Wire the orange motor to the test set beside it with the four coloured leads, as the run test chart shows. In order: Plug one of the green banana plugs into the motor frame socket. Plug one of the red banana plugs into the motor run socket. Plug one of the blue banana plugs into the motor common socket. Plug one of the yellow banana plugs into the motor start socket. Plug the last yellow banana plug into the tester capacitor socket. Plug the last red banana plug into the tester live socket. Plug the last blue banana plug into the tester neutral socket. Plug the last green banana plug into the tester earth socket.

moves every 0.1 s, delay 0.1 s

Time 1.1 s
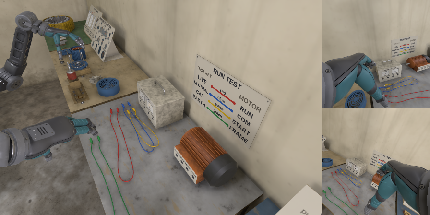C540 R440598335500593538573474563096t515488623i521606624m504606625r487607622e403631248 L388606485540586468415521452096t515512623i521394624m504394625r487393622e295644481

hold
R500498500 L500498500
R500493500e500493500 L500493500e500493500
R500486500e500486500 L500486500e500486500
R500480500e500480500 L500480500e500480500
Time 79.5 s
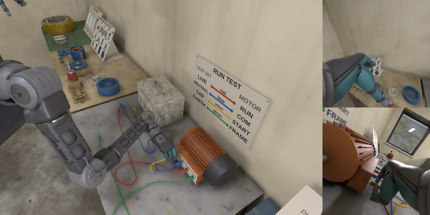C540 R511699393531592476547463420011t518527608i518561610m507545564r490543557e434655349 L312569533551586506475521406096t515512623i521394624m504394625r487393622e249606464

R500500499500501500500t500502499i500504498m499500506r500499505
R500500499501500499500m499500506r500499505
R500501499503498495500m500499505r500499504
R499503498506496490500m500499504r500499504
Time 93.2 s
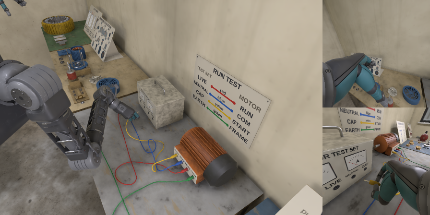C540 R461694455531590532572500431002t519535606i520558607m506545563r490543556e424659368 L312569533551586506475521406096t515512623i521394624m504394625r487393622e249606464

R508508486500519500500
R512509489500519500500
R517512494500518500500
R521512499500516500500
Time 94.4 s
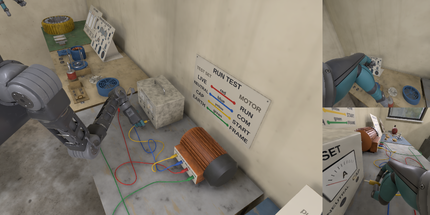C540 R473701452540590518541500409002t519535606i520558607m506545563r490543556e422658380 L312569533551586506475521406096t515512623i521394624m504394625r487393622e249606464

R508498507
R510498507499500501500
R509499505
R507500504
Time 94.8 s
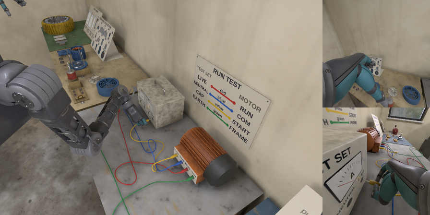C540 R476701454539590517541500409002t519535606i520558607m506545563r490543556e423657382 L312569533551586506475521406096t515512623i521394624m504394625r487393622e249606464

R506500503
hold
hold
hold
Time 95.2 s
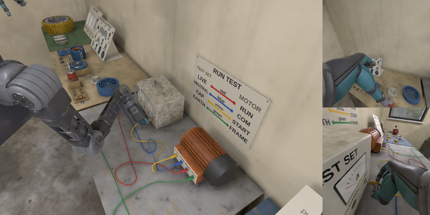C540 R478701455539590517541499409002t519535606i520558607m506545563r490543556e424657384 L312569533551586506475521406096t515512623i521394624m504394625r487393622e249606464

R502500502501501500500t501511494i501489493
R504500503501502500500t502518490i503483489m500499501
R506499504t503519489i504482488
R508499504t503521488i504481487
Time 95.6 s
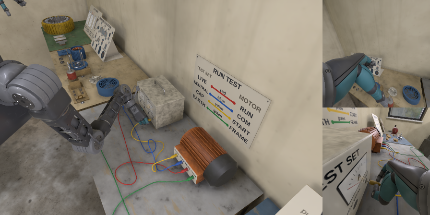C540 R478701456539590517539500408001t518535606i518558607m506545563r490543556e424657385 L312569533551586506475521406096t515512623i521394624m504394625r487393622e249606464

R510498505m500500499
R510497506499501500500
R509497506499501501500i504480486
R510497506
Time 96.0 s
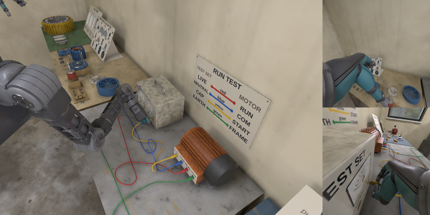C540 R480701457539591516539499408000t517536606i519558608m506545563r490543556e426656387 L312569533551586506475521406096t515512623i521394624m504394625r487393622e249606464

R511497506501500499500
R510497506501499498500
hold
R508498505501499499500
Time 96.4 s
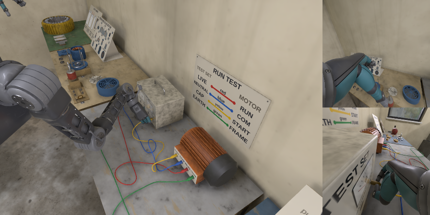C540 R481701458539591516539499408000t516537605i518558608m507545562r490543556e426656388 L312569533551586506475521406096t515512623i521394624m504394625r487393622e249606464

R506498504i505479485
hold
R505498503
R502499501500500500500e504500499
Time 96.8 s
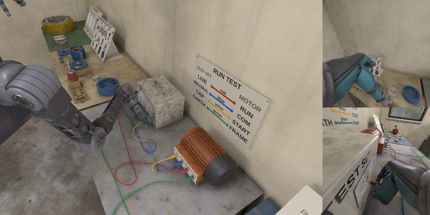C540 R482701458539590517539500408000t516537605i518558608m507545562r490543556e426656388 L312569533551586506475521406096t515512623i521394624m504394625r487393622e249606464

R499500500
R497500499
R497500499
R497500499
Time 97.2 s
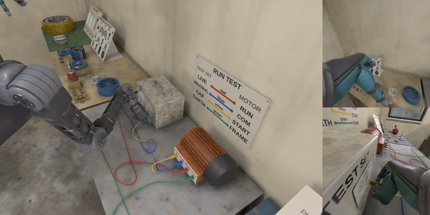C540 R482701457540590517539500408000t517536606i518558608m507545562r490543556e427656387 L312569533551586506475521406096t515512623i521394624m504394625r487393622e249606464

hold
hold
hold
R499500500t503511495i503489493
R501500500t499500500i500499500
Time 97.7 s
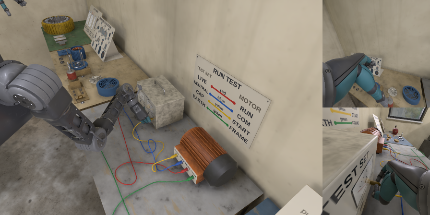C540 R481701457539590517539500408000t517536606i519558608m507545562r490543556e427656387 L312569533551586506475521406096t515512623i521394624m504394625r487393622e249606464

R501499501t499498500i498502500
R502498502t499495501i496504499
R499498500t500492500i498508499m500499503r500499502
R498496499t501493501i499508499m500499507r500499505
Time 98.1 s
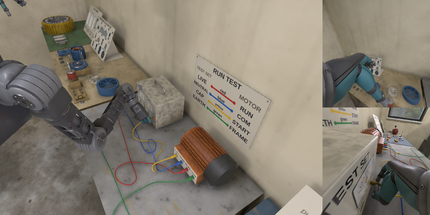C540 R482701458539590517539500408005t517533607i518561608m507545562r490543556e427656387 L312569533551586506475521406096t515512623i521394624m504394625r487393622e249606464

R495491498t500497500i499504500m500498507r500499505
R492484498500499500500m500500506r500499506
R485475497500495500500i500499500m500500505r500499505
R480469498500490500500i500499500r500499504
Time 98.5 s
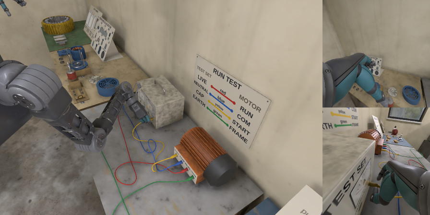C540 R479696457539590517540500409012t517528607i517567608m507543571r490541563e426657385 L312569533551586506475521406096t515512623i521394624m504394625r487393622e249606464

R478471501500486500500
R479479504499483500500m500501501
R480486507499481500500e506501484
R482490507500481500500e508500484
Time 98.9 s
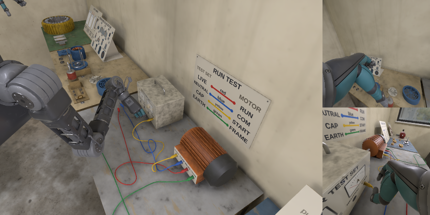C540 R470685458534591525559500419012t517528607i517566608m507543574r490540566e426658379 L312569533551586506475521406096t515512623i521394624m504394625r487393622e249606464

R483493507500481500500
R483495508500481500500
R483496509500480500500
R483497508500480500500
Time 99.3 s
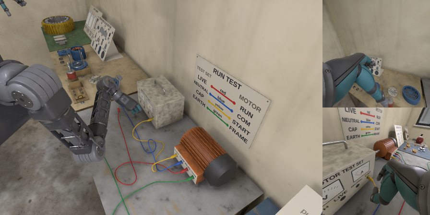C540 R464682461528591532576500435012t517528607i517566608m507544574r490540566e428658374 L312569533551586506475521406096t515512623i521394624m504394625r487393622e249606464

R484498507500481500500
R483499508500481500500
R483500509500481500500e512498488
R483501508500481500500
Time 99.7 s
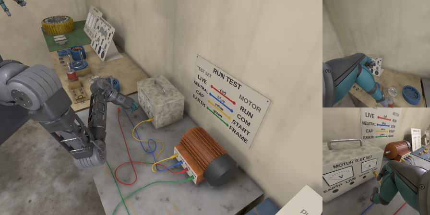C540 R456682465518591538591500458012t517528607i517566608m507544574r490540566e431657369 L312569533551586506475521406096t515512623i521394624m504394625r487393622e249606464

R484503508500481500500
R484505508500481500500
R483509508501480500500
R483511509501480501500
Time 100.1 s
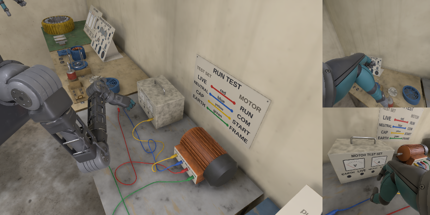C540 R449683468507591541599499484012t517528607i517566608m507544574r490540566e435656364 L312569533551586506475521406096t515512623i521394624m504394625r487393622e249606464

R484515508500481501500e514495491
R484518509500481500500
R486520508500483500500
R487520507500485500500
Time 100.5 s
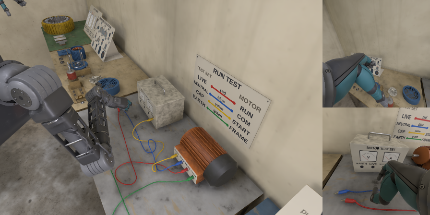C540 R441690473494591542599500515012t517528607i517566608m507544574r490540566e441654360 L312569533551586506475521406096t515512623i521394624m504394625r487393622e249606464

R490517506500488500500
R492513504500491500500
R496507502500495500500
hold
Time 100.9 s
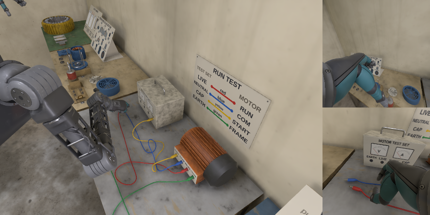C540 R437696474488591540596500529012t517528607i517566608m507544574r490540566e443653359 L312569533551586506475521406096t515512623i521394624m504394625r487393622e249606464

hold
R500500500
R500501502
R496504511
R493508522501501501500
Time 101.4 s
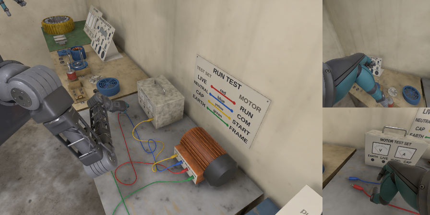C540 R437697475487591540595500531012t517528607i517566608m507544574r490540566e443653359 L312569533551586506475521406096t515512623i521394624m504394625r487393622e249606464

R490514530e487505527
R490519530501501500500e487504529
R492521523
R494521514
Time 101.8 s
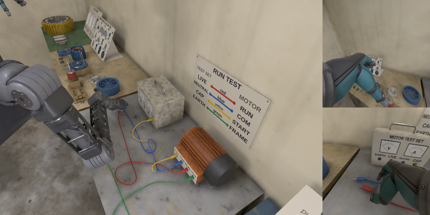C540 R434702485487590541596500530012t517528607i517566608m507544574r490540566e438655369 L312569533551586506475521406096t515512623i521394624m504394625r487393622e249606464

R498518506
R500515501
R500511500
R500507500
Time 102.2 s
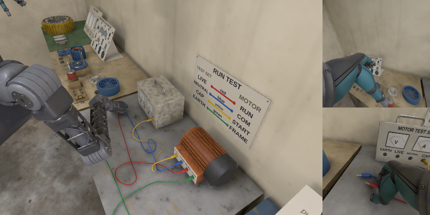C540 R432709489487590541596500529012t517528607i517566608m507544574r490540566e435656373 L312569533551586506475521406096t515512623i521394624m504394625r487393622e249606464

R500504500
hold
hold
Rt500504500i500495500
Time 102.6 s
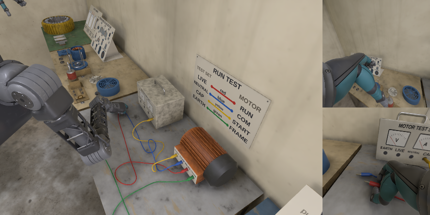C540 R432711489487590542596500529012t517528606i517566608m507544574r490540566e435656373 L312569533551586506475521406096t515512623i521394624m504394625r487393622e249606464

hold
Rt500504500
Ri501495500
Rt500502500i501495500
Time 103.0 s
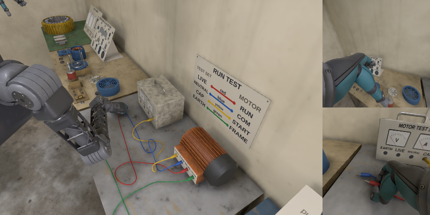C540 R432711489487590542596500529007t518531606i518563608m507544574r490540566e435656373 L312569533551586506475521406096t515512623i521394624m504394625r487393622e249606464

Rt500499500i501495500
Rt500497500i501495500
Ri500495500
R499502499500500501500t500501500i500499499
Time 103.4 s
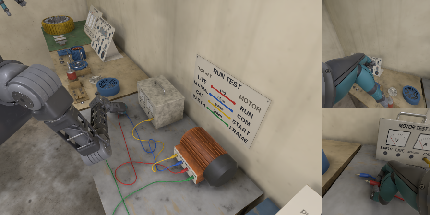C540 R433711489488590542596500529005t518531606i519557608m507544574r490540566e435656373 L312569533551586506475521406096t515512623i521394624m504394625r487393622e249606464

Rt500507498i500496497m500500498r500500499
Rt501511496i502492495m500500497r500500497
Rt501511495i502490495m500500497
R499500499t501510495m500500497r500500497
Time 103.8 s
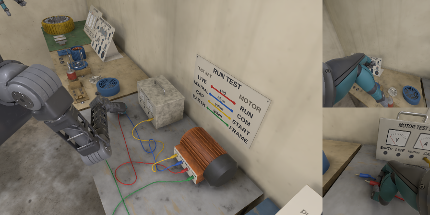C540 R433711489487590542596500529002t518534606i519556607m507544572r490540564e435656373 L312569533551586506475521406096t515512623i521394624m504394625r487393622e249606464

R499496499t501510495i501490495m500500497r500500497
R499491500t501510495m500500497
R500485500t500507497i500492496m500500497r500500497
R500485500t500504498i500495498m500500497
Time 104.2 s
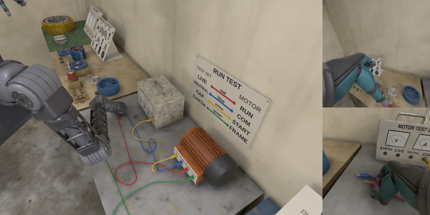C540 R432709489487590542596500529001t518534606i519556608m507544568r490540560e435656373 L312569533551586506475521406096t515512623i521394624m504394625r487393622e249606464

R500491500m500500497r500501497
Rm500500497
R500499500
Rm500501498r500501499
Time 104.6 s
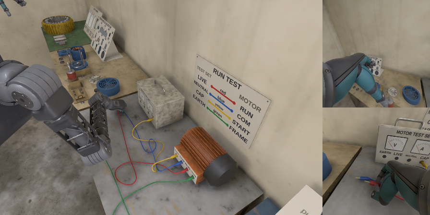C540 R432706489487590542596500529001t518534606i518557608m507544565r490541557e435656373 L312569533551586506475521406096t515512623i521394624m504394625r487393622e249606464

R501496499500502500500
R502489498500506500500e499500502
R503480496500510500500r500501499
R505474495500515500500
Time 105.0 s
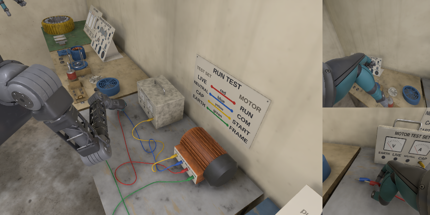C540 R433704488488590542597501526002t518534606i518557608m507545563r490542556e435656373 L312569533551586506475521406096t515512623i521394624m504394625r487393622e249606464

R506476493500518500500t500505498i501494497
R506481493500520500500t500506497i501493496
R507487493500520499500t501508497i502492496e488502512
R507491494500520499500t501509496i502491495e496499515
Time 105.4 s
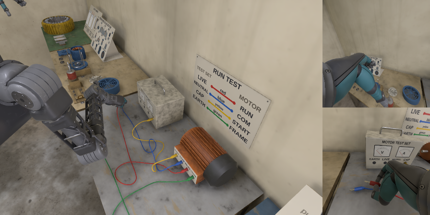C540 R435694486498590544600501503002t517534606i518556608m507545563r490543556e430657375 L312569533551586506475521406096t515512623i521394624m504394625r487393622e249606464

R507495494500520500500t501508496e498498515
R507497494500520500500t501505498i500495498e492499514
R507500493499519500500
R507501494499519500500
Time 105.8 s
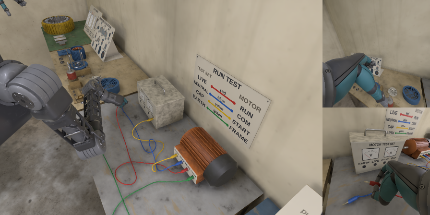C540 R439691483511590543597500475002t517534606i519556608m507545563r490543556e427657381 L312569533551586506475521406096t515512623i521394624m504394625r487393622e249606464

R507501494500520500500i501495497
R507502494500520500500
R507503493500520500500
R508503493500519500500
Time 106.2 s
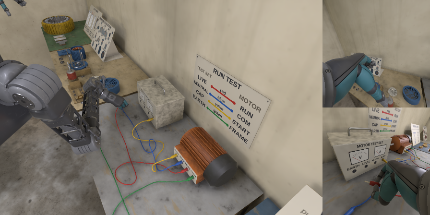C540 R442692480524590537584500446002t518534607i518556608m507545563r490543556e420657388 L312569533551586506475521406096t515512623i521394624m504394625r487393622e249606464

R509504494500519500500
R510506494500520500500
R511507496500520500500
R514508497500519500500e501493520
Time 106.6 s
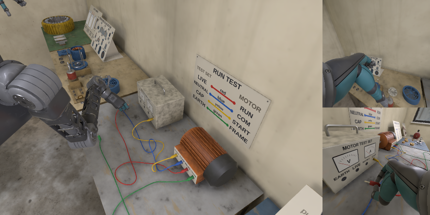C540 R446694477532590530569500427002t518534607i518556608m507545563r490543556e416656392 L312569533551586506475521406096t515512623i521394624m504394625r487393622e249606464

R519510501500518500500e507491522
R525512505500517500500e508489525
R525513508500514500500
R522511509500509500500t501506497i501494497
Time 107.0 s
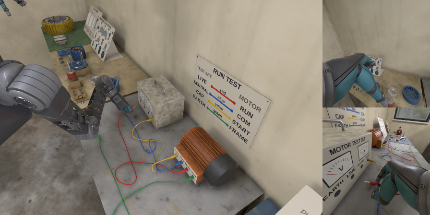C540 R455699478539590520545500411002t518534607i518556608m507545563r490543556e418651403 L312569533551586506475521406096t515512623i521394624m504394625r487393622e249606464

R516508507500505500500t501508496i501493496
R509504503t501509495i502492495
R502501501t501508496i501493496
Rt501505498i501495498
